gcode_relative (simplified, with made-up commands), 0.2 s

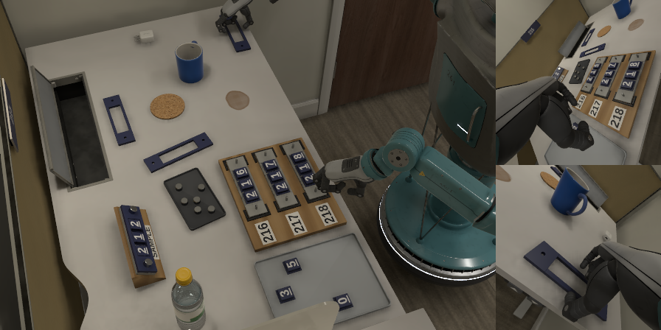R 586 -598 11, -1 0 -100, 100 -1 -1, 35, tips 15 12 111, 15 82 112, 6 44 74. L 600 187 158, 0 0 -100, -87 50 0, 22, tips 16 -21 107, 16 -73 108, 7 -44 74. Base. Camera 1040 835 1228, -20 -58 -79, -94 33 0

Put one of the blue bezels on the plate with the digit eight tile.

T1 G91 G1 X-0.1 Y0.0 Z-6.8
